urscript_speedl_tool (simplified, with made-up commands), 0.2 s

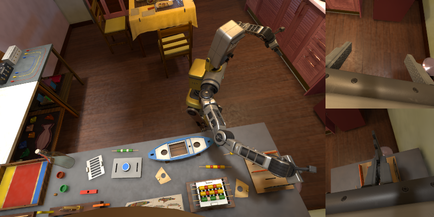R 510 894 147, 71 70 6, 8 0 -100, 5. L 736 941 1018, 68 73 -4, -6 0 -100, 110. Base. Camera 1226, -13 85 52, 99 15 0

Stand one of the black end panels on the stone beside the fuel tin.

right: speedl(in_tool([-0.021, 0.081, -0.104, -0.41, 0.03, 0.41]), a=5)
right: rq_move(254)
left: speedl(in_tool([0.000, 0.000, 0.000, 0.00, 0.00, 0.00]), a=5)
left: rq_move(0)
set_base([0.000, 0.000, 0.00])
